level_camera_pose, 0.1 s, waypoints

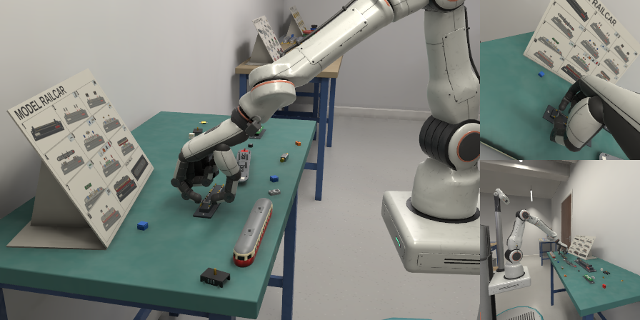R -72 467 1025, -1 100 0, -98 -1 22, 8, tips 24 44 154, 25 85 157, 9 63 97, -14 58 86, -30 57 78. Base. Camera 485, 0 34 94, 100 0 0
R482617506499600500402499522008t500500500i500500500m500500500r500500500l500500500 B500500500

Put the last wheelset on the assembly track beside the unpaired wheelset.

R482615506499600500402499522005t501503500i500498499l501500500
